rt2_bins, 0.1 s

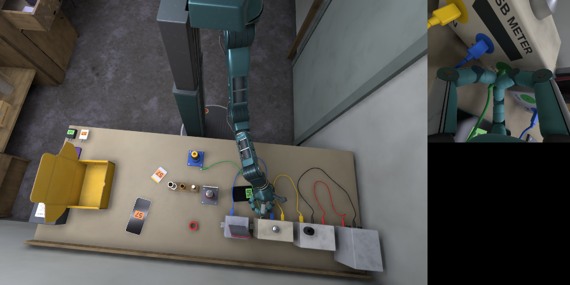R 286 -591 44, 6 -80 -59, -91 -29 30, 4, tips 0 -13 137, 3 2 130, -12 7 137. Base. Camera 54 -591 1072, -2 30 -95, 99 11 1

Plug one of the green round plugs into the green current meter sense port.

0 128 126 128 128 128 128 255 128 128 128 128 128 128 128 128 128 128 128 128
